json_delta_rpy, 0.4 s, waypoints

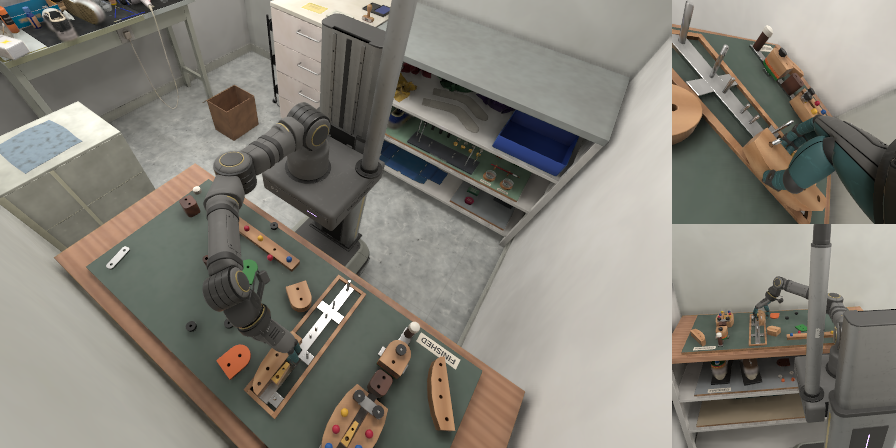R 532 319 51, 4 1 -100, -6 100 1, 32, tips 13 17 104, 17 62 105, 3 62 105. Base. Camera 629 472 773, -49 -29 -82, -59 80 7

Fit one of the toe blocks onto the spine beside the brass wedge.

{"arm": {"position": {"x": 0.1, "y": -0.3, "z": -0.7}, "grip": 0.44, "thumb": {"thumb_x": 0.4, "thumb_y": -2.2, "thumb_z": 0.0}, "index": {"index_x": 0.1, "index_y": 2.4, "index_z": -0.1}, "middle": {"middle_x": -0.1, "middle_y": 2.1, "middle_z": 0.0}}, "base": {"forward": 0.0, "left": -0.2, "turn_left": 0.0}}
